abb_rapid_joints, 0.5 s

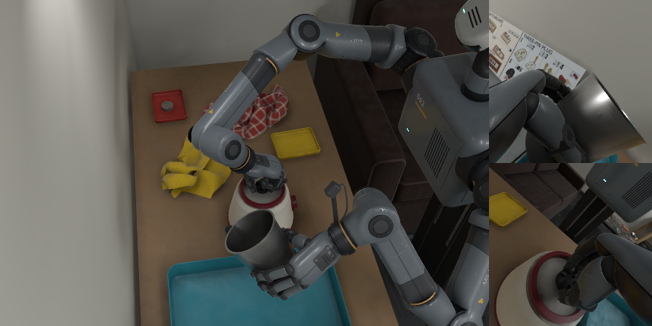R joints 102 34 -108 60 -38 102 37, 515 -40 161, 1 0 -100, -100 -1 -1, 26, tips 16 23 124, 25 67 125, 6 65 124, -14 43 56. L joints 25 39 -5 133 19 -94 101, 589 245 310, 61 -49 -62, -62 -78 1, 90, tips 16 24 117, 27 -83 125, 6 -82 126, -16 -83 122. Torso joints 591. Camera 769 744 1241, -16 -62 -77, -97 24 1
T_ROB_R: MoveAbsJ [102.1,34.1,-108.1,60.4,-37.6,101.8,36.5], vmax, fine, tool0;
T_ROB_R: g_MoveTo 25.7;
T_ROB_R: Set_thumb [15.7,23.4,123.6];
T_ROB_R: Set_index [25.3,66.7,124.7];
T_ROB_R: Set_middle [5.6,64.7,124.1];
T_ROB_R: Set_ring [-13.5,42.6,55.9];
T_ROB_L: MoveAbsJ [25.3,38.8,-4.9,133.0,18.7,-93.9,100.7], vmax, fine, tool0;
T_ROB_L: g_MoveTo 90.1;
T_ROB_L: Set_thumb [15.9,24.2,117.0];
T_ROB_L: Set_index [26.8,-82.7,125.2];
T_ROB_L: Set_middle [5.6,-82.0,126.0];
T_ROB_L: Set_ring [-15.8,-83.2,121.5];
Set_torso [590.7];

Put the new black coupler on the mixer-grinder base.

T_ROB_R: MoveAbsJ [99.2,55.7,-106.7,83.9,-28.8,65.5,85.1], vmax, fine, tool0;
T_ROB_R: g_MoveTo 10.8;
T_ROB_R: Set_thumb [20.1,43.9,118.5];
T_ROB_R: Set_index [24.4,55.3,121.7];
T_ROB_R: Set_middle [5.6,59.4,122.2];
T_ROB_R: Set_ring [-13.4,42.7,55.9];
T_ROB_L: MoveAbsJ [25.5,38.8,-4.9,133.0,18.8,-94.2,100.9], vmax, fine, tool0;
T_ROB_L: g_MoveTo 75.7;
T_ROB_L: Set_thumb [15.8,0.8,124.7];
T_ROB_L: Set_index [24.8,-56.7,120.2];
T_ROB_L: Set_middle [5.6,-65.8,122.0];
T_ROB_L: Set_ring [-16.8,-77.2,120.9];
